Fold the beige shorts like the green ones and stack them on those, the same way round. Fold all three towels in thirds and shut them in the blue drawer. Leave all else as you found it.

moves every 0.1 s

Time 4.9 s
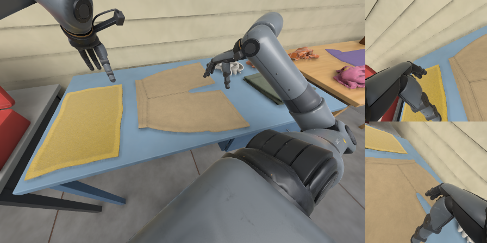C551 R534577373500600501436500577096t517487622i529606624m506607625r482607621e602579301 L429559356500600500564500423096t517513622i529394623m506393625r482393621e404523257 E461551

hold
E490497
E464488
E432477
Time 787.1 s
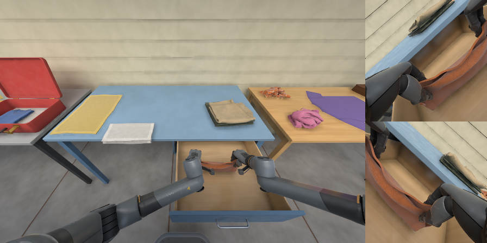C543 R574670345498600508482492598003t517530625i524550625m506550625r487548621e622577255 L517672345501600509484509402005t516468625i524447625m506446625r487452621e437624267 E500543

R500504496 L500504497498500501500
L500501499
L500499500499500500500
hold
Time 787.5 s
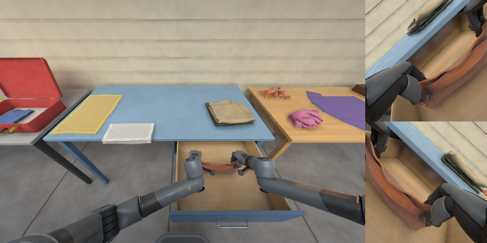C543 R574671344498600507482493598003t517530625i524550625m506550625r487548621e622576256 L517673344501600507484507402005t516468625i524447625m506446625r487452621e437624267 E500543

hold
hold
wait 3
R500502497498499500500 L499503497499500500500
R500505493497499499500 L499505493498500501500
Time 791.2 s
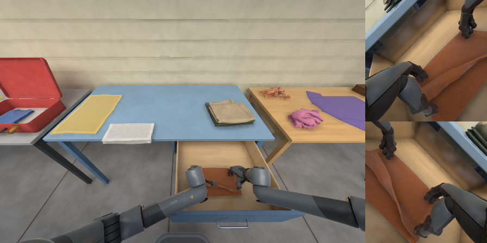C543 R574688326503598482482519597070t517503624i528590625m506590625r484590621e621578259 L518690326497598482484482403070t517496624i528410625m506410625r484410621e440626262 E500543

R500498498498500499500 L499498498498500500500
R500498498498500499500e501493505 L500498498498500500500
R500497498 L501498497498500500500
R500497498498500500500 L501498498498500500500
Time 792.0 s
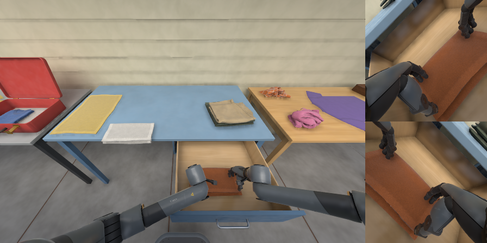C543 R574686324504597476482524595070t517503624i528590625m506590625r484590621e621574261 L518688324496597476484476404070t517496624i528410625m506410625r484410621e440626262 E500543

R500498498498500499500 L500497498498500500500
R500498497 L500498498
R500498498498500500500 L500498498498500500500
R500498498498500500500 L500498497498500501500
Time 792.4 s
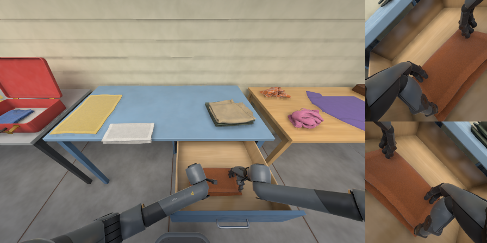C543 R574685323504596473482527595070t517503624i528590625m506590625r484590621e622573262 L518687323496596474485473405070t517496624i528410625m506410625r484410621e441626262 E500543

R500497498 L500497498498500501500
R500497498498500499500 L500498498
R500498498 L500498498499500500500
R499495498499500500500 L500495498498500500500
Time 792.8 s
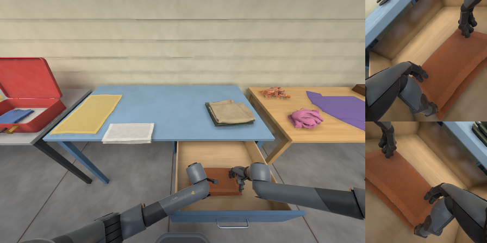C543 R574684322505596471483529594070t517503624i528590625m506590625r484590621e622572262 L518686322495596472485471405070t517496624i528410625m506410625r484410621e441626262 E500543

R500490498499500500500 L500490498
R500486499 L500486499500500500500
R500485500 L499485499e495498505
R499485499 L500485499e492495511
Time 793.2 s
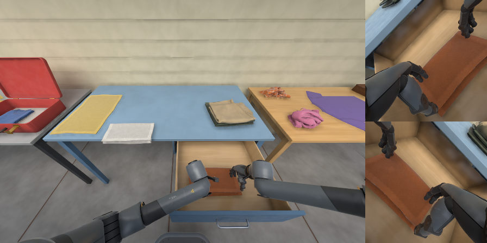C543 R574678322505596471483530594070t517503624i528590625m506590625r484590621e623568262 L518680322495596471485471405070t517496624i528410625m506410625r484410621e440626263 E500543

R500485500 L500485499e493495511
R500482502501500500500 L499482501501500500500e495497507
R499476504504500501500 L498477504504500499500
R498472506506500501500 L498472506506500499500
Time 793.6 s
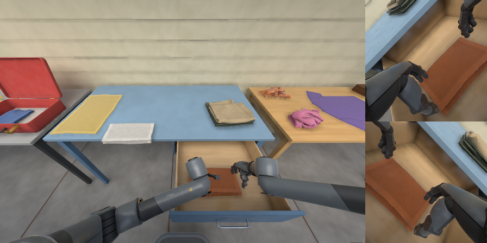C543 R573669323505597475482526595070t517503624i528590625m506590625r484590621e624562259 L517671323496597475485475404070t517496624i528410625m506410625r484410621e437624266 E500543

R498472506507500501500 L498470506507500499500
R498471508507500502500 L498470507507500499500
R499472507506500502500 L498472507506500499500
R499478506505500501500 L498478506505500499500
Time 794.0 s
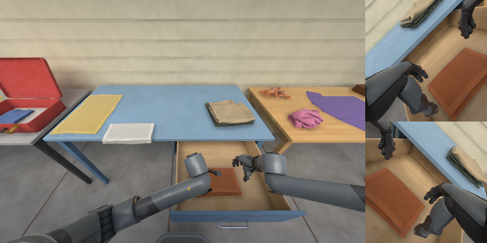C543 R573657326502599485482516597070t517503624i528590625m506590625r484590621e625555255 L517659326498599485484485402070t517496624i528410625m506410625r484410621e435624267 E500543

R499490502 L499490502
L500498500
hold
hold
hold
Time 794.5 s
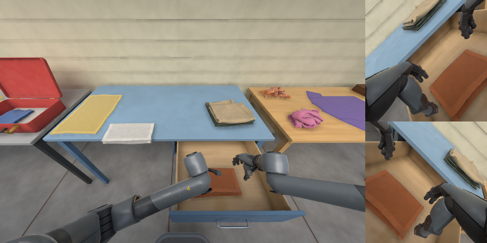C543 R572655327502599486482515597070t517503624i528590625m506590625r484590621e625553254 L516657326498599486485486402070t517496624i528410625m506410625r484410621e435624267 E500543

R495491502503500500500t500498500i500502500m500502500r500502500 L495491501502500500500t500502500i500498500m500498500r500498500
R490481504505500501500 L488481503505500499500
R484471505508500501500 L480472505508500499500e480497500
R479464507510500502500 L474465507510499499500e476495500
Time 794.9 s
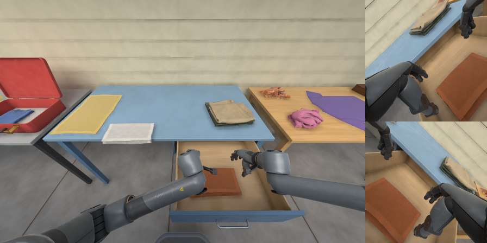C543 R567646329501600495482505598073t517502624i528592625m506592625r483592621e625550253 L510648328499600495484495401073t517498624i528408625m506408625r483408621e430623267 E500543

R474464508511500502500 L470464508512499498500e473495496
R471467508512500502500 L467468507512499498500e469495492
R466476508512499502500 L462476507512499498500
R461485508512499503500 L457483507512499499500
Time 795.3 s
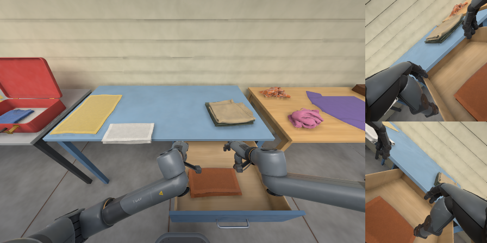C543 R553633333498599513481487597073t517502624i528592625m506592625r483592621e625550253 L495635332502599514486514402074t517498624i528408625m506408625r483408621e417620263 E500543

R456491507511499503500e497533521 L453489507511499499500
R455494506509499502500 L453493506510500499500
R454495506508498501500 L452496505509500499500
R453497505508498501500 L452496504509499499500e461476466
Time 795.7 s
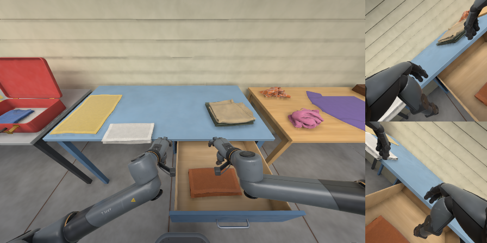C543 R534630336494596526480473594074t517502624i528592625m506592625r483592621e623566263 L474632335503596528487528405074t517498624i528408625m506408625r483408621e399614250 E500543

R452497504508498502500 L452496504509499499500e465472466
R453498504508499502500 L453497504508499499500e470472464
R453498504508499502500 L453498504508499499500e475472463
R452498504507498502500 L453499504508499499500e481473463
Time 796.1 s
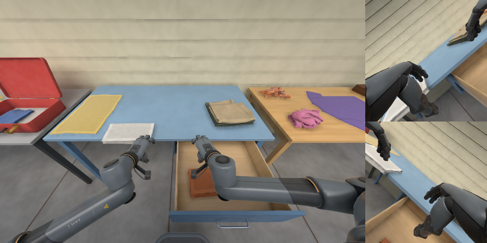C543 R513629338491592537479462590074t517502624i528592625m506592625r483592621e612585274 L453630337505592540488540409074t517498624i528408625m506408625r483408621e385601234 E500543

R452499504507498501500 L452499505509499499500e488477463
R453500505508498501500 L452499505509499499500e495483464
R453500506508499502500 L451501506509499499500e502492466
R454500506508499503500 L452502507509499499500
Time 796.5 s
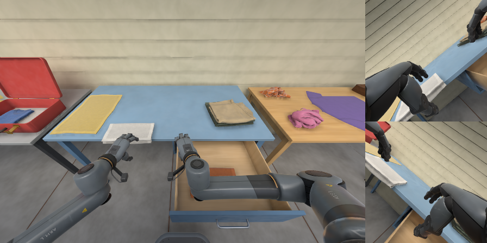C543 R492629341488587547479451585074t517502624i528592625m506592625r483592621e596597285 L432630339506585552490552415074t517498624i528408625m506408625r483408621e382593219 E500543

R454503507509499502500e460518516 L452504508508499499500
R455506508509499502500e459514514 L452506509508498499500
R456509509508499503500e460513511 L453509509508498499500
R457512509508499503500e460512508 L454513509508499499500
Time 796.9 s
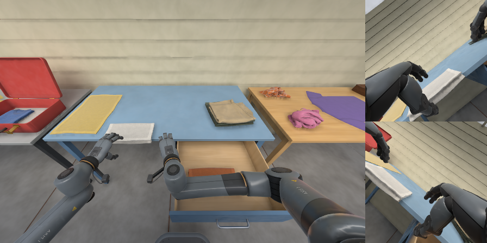C543 R473632344485580558480440578074t517502624i528592625m506592625r483592621e578604291 L412633343506579561492562422074t517498624i528408625m506408625r483408621e390599209 E500543

R458515509509499502500e459510506 L454515509508499499500
R459517509509499502500e458507504 L455517510508499499500
R460518510508499503500e458505502 L457518511508499499500
R461519510507499503500e458504500 L459519511508499499500
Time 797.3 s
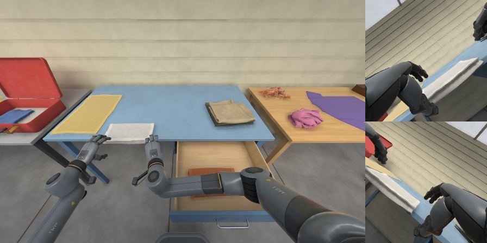C543 R454639349482571567481430569074t517502624i528592625m506592625r483592621e559608292 L393640348507571570493571429074t517498624i528408625m506408625r483408621e402612212 E500543

R469517509506499502500 L467516508506499500500
R478512507505499501500 L476511506504500500500
R490506503502500501500 L488504503503500500500
L497501501501499500500
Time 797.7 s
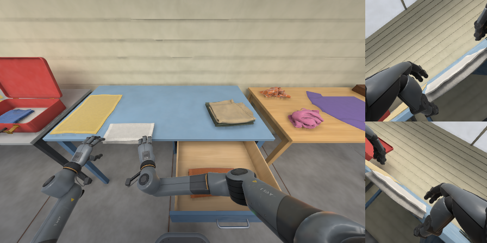C543 R446643351480567571482426565074t517502624i528592625m506592625r483592621e547609291 L384644350507566574494575434074t517498624i528408625m506408625r483408621e406617218 E500543

hold
L501499500
hold
hold
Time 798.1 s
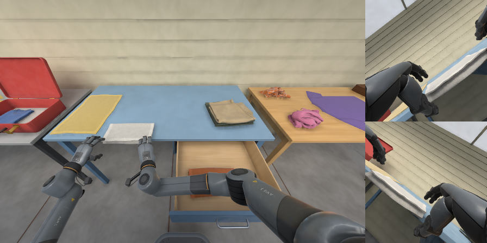C543 R446643351480567571482426565074t517502624i528592625m506592625r483592621e547609291 L384644350507567574494574433074t517498624i528408625m506408625r483408621e406617218 E500543

R498503505501500500500 L500504505501500500500
R495506511502500500500 L500508510502501500500
R492509518503501501500 L500512517503501500500
R490510524504501501500 L500513523504501500500
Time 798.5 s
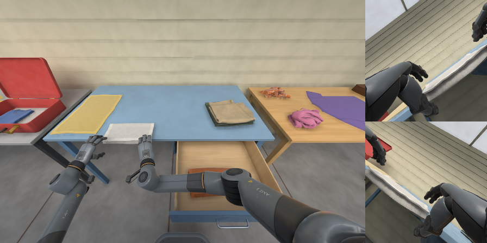C543 R443646357480565574483424562074t517502624i528592625m506592625r483592621e543608291 L384648355508564576493577436074t517498624i528408625m506408625r483408621e408619224 E500543

R490508526503501501500e476490504 L501510526503501499500
R492506528502501501500e476485507 L501507527502500499500
R494503529502500501500e478487505 L501504528502500500500
R495502528e480490501 L501502528
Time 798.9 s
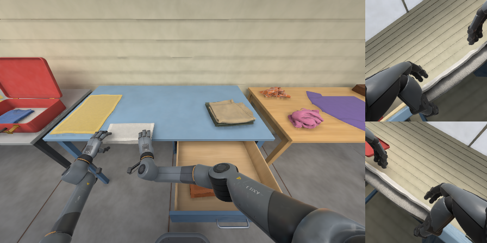C543 R440648370480561576485421560074t517502624i528592625m506592625r483592621e532603293 L384651368509561579493579439074t517498624i528408625m506408625r483408621e410622237 E500543

R496501523 L501500523
R498500516 L501500516
R499499508 L501499508
L500499502
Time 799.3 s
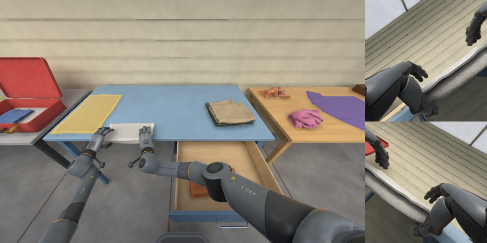C543 R439648375480562576485421560074t517502624i528592625m506592625r483592621e527601292 L385651373509561579493579439074t517498624i528408625m506408625r483408621e410622244 E500543

hold
hold
R501497500t500503500i500497500m500497500r500498500 L500497500499500500500t500497500i500504500m500503500r500502500
R501494499499500500500t500505500i500495500m500495500r500496500 L500494500t500495500i499506500m500505500r500504500
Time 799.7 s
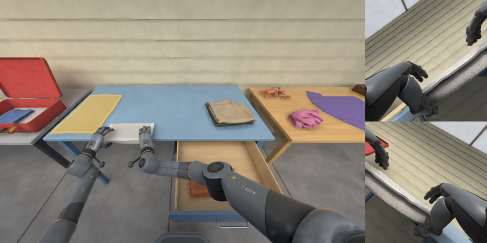C543 R439647375480562576485421560071t517503624i528590625m506591625r483591621e527601292 L384650373509562578493579439071t517497624i528410625m506409625r483409621e409621244 E500543

R501492499m500495500e506494508 L501493499t500495500m500505500r500504500
R501492499499500499500t500505500i500495500m500495500r500496500e505493509 L501493499499500500500t500495500i499506500m500505500r500505500
R501493499t500504500i500495500m500495500r500496500e506495507 L500493500t500495500i499506500m500505500r500505500
R500493499499500500500t500504500i500495500m500495500r500496500 L500494500499500501500t500495500i499506500m500505500r500505500
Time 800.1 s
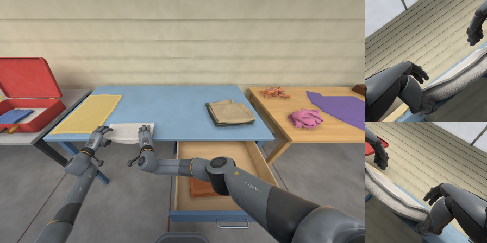C543 R439644375480563575484423561059t517508624i527584625m506584625r484586621e530599296 L384647373509563577493578438058t517491624i527418625m506416625r484415621e408620243 E500543

R501496499t500504500i500495500m500495500r500495500 L500496499t500496500i499505500m500505500r500505500
R501498499499500500500t500504500i500495500m500495500r500495500 L500498499499500500500t500496500i500505500m500505500r500505500
Rt500504500i500495500m500495500r500495500 L500499499t500496500i500505500m500505500r500505500
R500500499t500504500i500495500m500495500r500495500 L500499499499500500500t500496500i500505500m500505500r500505500
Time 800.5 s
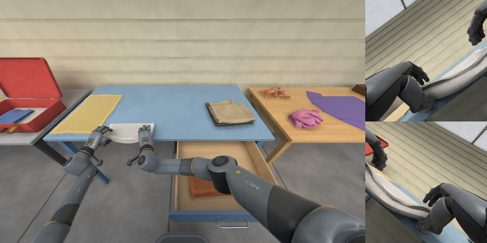C543 R439644375480564574484423562049t517513624i526578625m506578625r484580621e531598296 L384647373508564577493577437048t517487624i526424625m506422625r485421621e406620242 E500543

R500500499499500499500t500504500i500495500m500495500r500495500 L500499499t499496500i500505500m500505500r500505500
R501499499t500504500i500495500m500495500r500495500 L500498499t499496500i500505500m500505500r500505500
R501499499t500504500i500495500m500495500r501494500 L500499499499500500500t500496500i500505500m500505500r500505500
R501500499499500500500t500504500i500495500m500495500r501494500 L500499499t500496500i500505500m500505500r500505500
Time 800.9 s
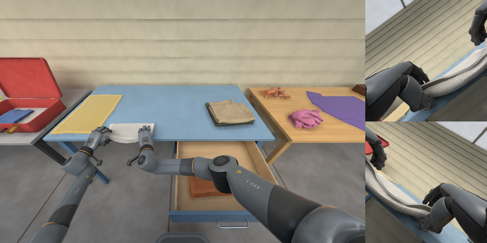C543 R439643374481565573483424563038t517517624i526572625m506572625r485573621e532599297 L384646373508565576493576435037t517483624i526430625m506428625r485427621e405619241 E500543

R500501499t499504500i500495500m500495500r501494500 L500500498499500500500t500495500i500505500m500505500r500505500
R501502498t499505500i500495500m500495500r501494500 L500502498t500495500i500505500m500505500r500505500
R500502497t500505500i500495500m500495500r501494500 L500503498t500495500i500505500m500505500r500506500
R501502498t500505500i500495500m500495500r501494499 L500502498t500495500i500505500m500505500r500506500
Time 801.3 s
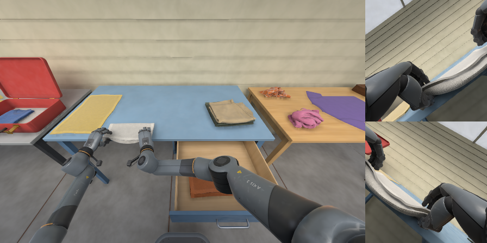C543 R440644373481566573483425563027t517522624i525566625m506566625r486566621e532599297 L384647372508565575493576435026t517477624i525436625m506434625r486433621e405619240 E500543

R500502498t500505500i500495500m500495500r501494499 L499502497t500495500i500505500m500505500r501506500
R500503498t500505500i500495500m500495500r501494500 L499502497t500495500i500505500m500505500r501506500
R500502498t500505500i499495500m500495500 L500503498t500495500i500505500m500506500r501506500
R501502498t500506500i499495500m500495500r500495500 L500502498t500495500i500505500m500506500r501506500
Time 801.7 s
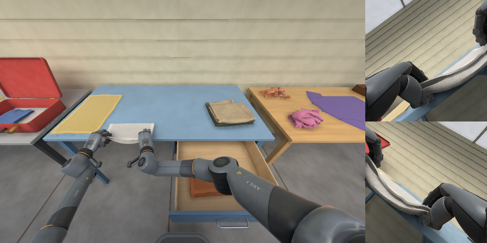C543 R440645373481566573483425563015t517528624i525560625m506560625r486559621e532599296 L384648371508565575493576435015t517472624i525441625m506440625r486441621e406619240 E500543

R501502498t500506500i499494500m500495500r501494500 L500502498t500494500i499506500m500506500r501506500
R501502498t500506500i499494500m500495500 L500502498t500494500i499506500m500506500r501506500
Rt500506500i499494500m500494500r500495500 Lt500492499i499507499m500507499r501506500
R500501499t500507499i499493499m500493499r501494500 Lt500496499i499509498m500508499r501506499
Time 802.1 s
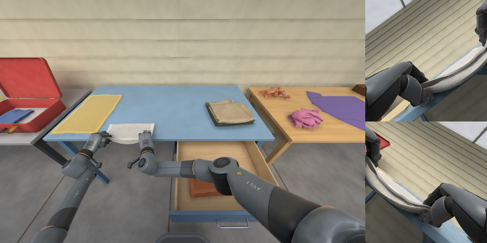C543 R440646372481566573483424563008t517531625i524555626m506556626r487553621e532600296 L384649370508565575493576435010t517471625i524444626m506444626r487448622e406620239 E500543

Ri499492498m500493499r501494500 Li500504499m500508499r500506499
Rt500506498i499494498m500496498 Lt500489498i499507498m500504498
Rt501517496i499491497m500494497 Lt502476494i499512496m500506496
Rt503528490i499485494m500491495r500498499 Lt503466488i499518492m500509494
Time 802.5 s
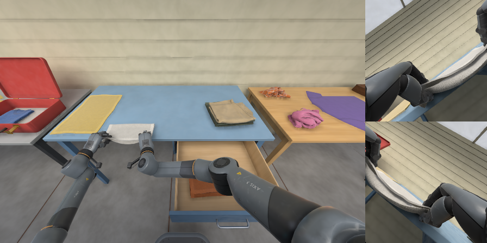C543 R440646372481565573483424563006t516532625i524553625m506555626r487549622e532600296 L384649370508565575493576435008t517470625i524446626m506446626r487452621e406620239 E500543

Rt504535486i498481492m500488494 Lt504464486i498521491m500511494
hold
hold
R500495500499500500500 L500495500499500500500m500512494
R500489500498500500500t504534486i498481492e505493508 L500489500
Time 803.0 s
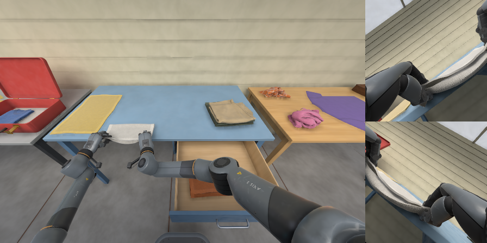C543 R440645372481566573483425564004t516533624i524552625m506555626r487549621e533600296 L384648370508566575493575435006t517469625i524447626m506446626r487452621e405619239 E500543

R500481500498501500500e507490510 L500481500498501501500t504466486i498521491
R501475501498501499500m500487494e509490510 L500475499497501501500
R500474500498501499500e509488511 L501472499497501500500
R501473500498501499500i498481492e508488511 L502472499498501500500t504465486
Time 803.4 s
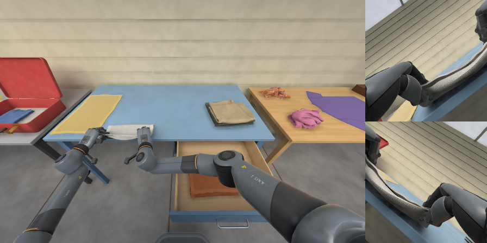C543 R440638372482568571484427566004t516532625i524551625m506555626r487548621e536595301 L384640370508568573492573433006t517469625i524448626m506446626r487452621e398614236 E500543

R501473499497501499500e508490509 L502473499497502500500m500512494
R502474499496502499500t505535485m500486493e508491507 L502473498495502501500
R503474495495502499500 L504473495495502501500
R505474491494502499500 L506475491494502501500
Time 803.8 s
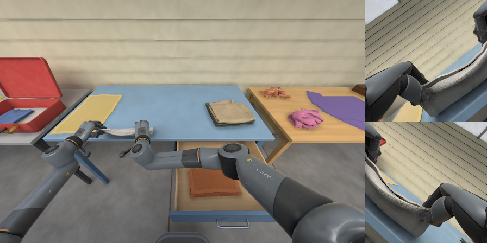C543 R441625370485573567484431571004t516532625i524551625m506555626r487548621e540591304 L385627369509573568490569428005t517469625i524448625m506447626r487452621e386603233 E500543

R507476488494502499500 L508476489494502501500
R507479488495502498500 L508478489495501501500
R506483490496502499500 L507483490496501501500
R504488492497502499500 L505489493496501501500
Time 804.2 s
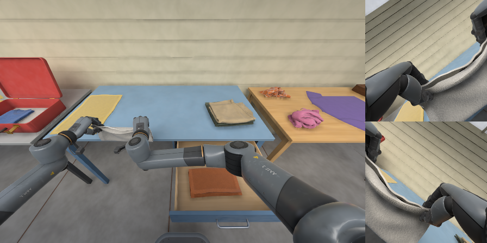C543 R444616366488578561485437577004t516532625i524550625m506554626r487548621e543590306 L388617364509578562488563423005t517469625i524448625m506447626r487452621e377587229 E500543

R502494496 L503494497498501500500
R501498499 L501498499
Re501496502
hold
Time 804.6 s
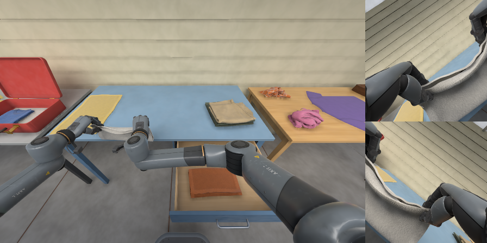C543 R445614364489579560486439578004t516532625i524550625m506554626r487548621e544589306 L389616363510579561487562422005t517470625i524448625m506447626r487452621e376584229 E500543

hold
hold
hold
hold
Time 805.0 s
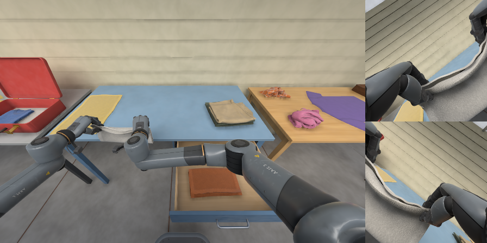C543 R445614364489579560486439578004t516532625i524550625m506554626r487548621e544589306 L389616363510579561487562422005t517470625i524448625m506447626r487452621e376584229 E500543

hold
hold
hold
hold
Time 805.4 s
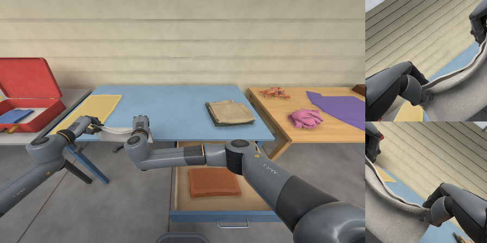C543 R445614364489579560486439578004t516532625i524550625m506554626r487548621e544589306 L389616363510579561487562422005t517470625i524448625m506447626r487452621e376584229 E500543

hold
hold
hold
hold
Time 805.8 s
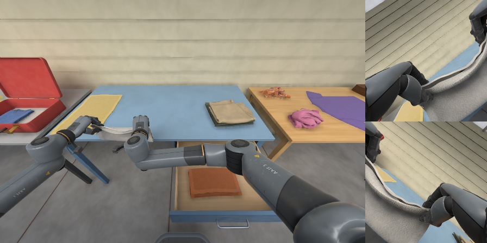C543 R445614364489579560486439578004t516532625i524550625m506554626r487548621e544589306 L389616363510579561487562422005t517470625i524448625m506447626r487452621e376584229 E500543

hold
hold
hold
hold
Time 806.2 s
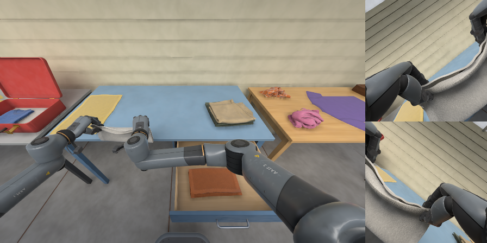C543 R445614364489579560486439578004t516532625i524550625m506554626r487548621e544589306 L389616363510579561487562422005t517470625i524448625m506447626r487452621e376584229 E500543

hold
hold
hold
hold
